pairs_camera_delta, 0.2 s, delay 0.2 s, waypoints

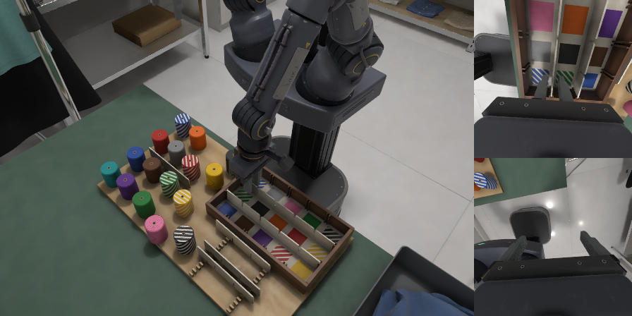R -207 -441 1068, 1 65 76, -66 -56 49, 110. L 37 65 904, 1 65 76, -68 56 -47, 20. Base. Camera 780, -1 -65 -76

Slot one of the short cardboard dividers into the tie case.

R: position x=+0 y=+0 z=+0 | L: position x=+0 y=-16 z=-19 rotation rx=+0.0 ry=+0.1 rz=+0.1 | base forward=-1 left=+0 turn_left=+0.0
